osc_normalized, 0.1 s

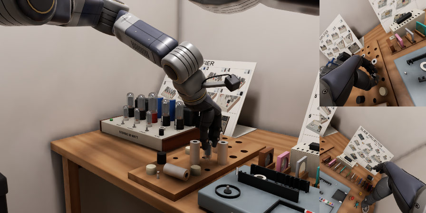R 481 -314 332, 0 0 -100, 100 0 0, 96, tips 15 -12 123, 21 106 124, 4 106 125, -13 107 122, -28 104 102. L 454 45 92, 0 0 -100, -99 -17 0, 14, tips 14 -31 125, 25 -59 126, 6 -60 125, -10 -40 59, -21 -40 53. Base. Camera -147 -355 342, 71 67 -22, 69 -73 0

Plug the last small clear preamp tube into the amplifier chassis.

[0.000, 0.000, 0.000, 0.000, 0.000, 0.000, -1.00, 0.000, 0.000, 0.000, 0.000, 0.000, 0.000, 0.000, 0.000, 0.000, 0.000, 0.000, 0.000, 0.000, 0.000, 0.000, 0.018, 0.044, 0.091, 0.000, -0.001, 0.049, 1.00, 0.000, 0.000, 0.000, 0.000, 0.000, 0.000, 0.000, 0.000, 0.000, 0.000, 0.000, 0.000, 0.000, 0.000, 0.000, 0.000, 0.000, 0.000]
